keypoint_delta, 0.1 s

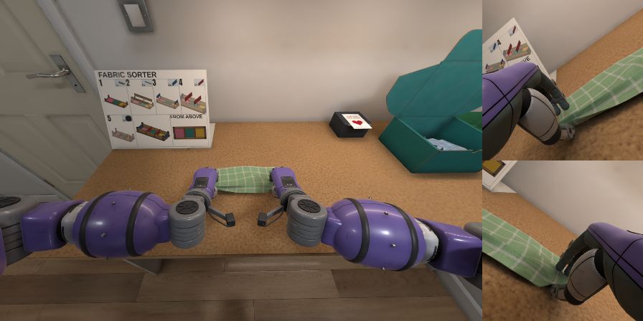R 108 440 312, -1 90 43, -1 -43 90, 22, tips 15 29 124, 21 66 125, 4 66 125, -13 66 121. L -89 439 310, 0 90 43, 1 43 -90, 24, tips 15 -27 124, 21 -66 125, 4 -66 125, -12 -67 122. Base. Head 0 46. Camera 462, 0 72 70, 100 0 0

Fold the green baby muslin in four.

R499495500500506485500500503t500495500i500505500m500504500r500505500 L500491501500506479500503498t500504500i500497500m500496500r500497500 E500501
